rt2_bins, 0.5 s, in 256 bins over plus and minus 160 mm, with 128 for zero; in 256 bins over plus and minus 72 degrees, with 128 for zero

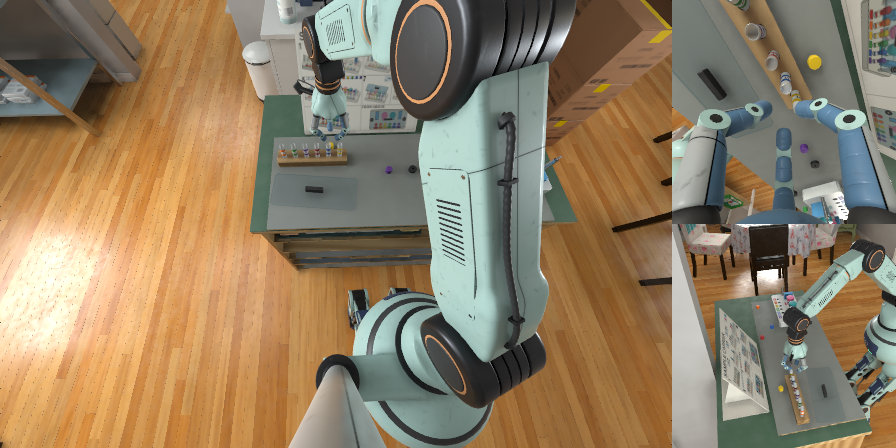R 525 202 967, 0 -1 -100, 50 -87 1, 29, tips 0 -23 147, 19 11 146, -19 11 146. Base. Camera 29 207 1493, 36 -2 -93, -4 -100 0

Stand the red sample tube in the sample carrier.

0 135 163 104 128 128 129 203 128 128 128 128 128 128 128 128 128 128 128 128
